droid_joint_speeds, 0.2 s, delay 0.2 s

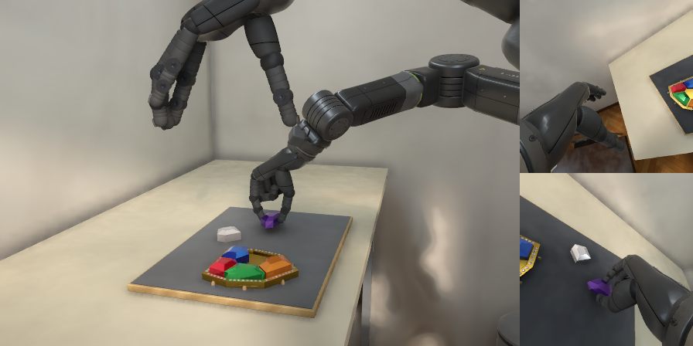R joints 126 61 -120 101 65 -60 67, 593 -359 41, 0 0 -100, 95 -31 0, 15, tips 15 26 124, 16 66 125, 6 44 67, -10 40 59, -21 39 54. L joints 122 23 -74 85 73 -98 59, 585 68 277, 0 0 -100, -100 0 0, 96, tips 15 12 123, 21 -106 124, 4 -106 125, -13 -107 122, -28 -104 102. Torso joints 148. Camera 493 525 321, 13 -97 -22, -99 -13 -1

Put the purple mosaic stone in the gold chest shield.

[-0.05, 0.01, 0.17, -0.02, 0.49, 0.40, -1.17, 1.00, 0.000, 0.000, 0.000, 0.000, 0.000, 0.000, 0.000, 0.000, 0.000, 0.000, 0.000, 0.000, 0.000, 0.000, 0.000, 0.00, 0.00, 0.00, 0.00, 0.00, 0.00, 0.00, 0.00, 0.000, 0.000, 0.000, 0.000, 0.000, 0.000, 0.000, 0.000, 0.000, 0.000, 0.000, 0.000, 0.000, 0.000, 0.000, 0.000]
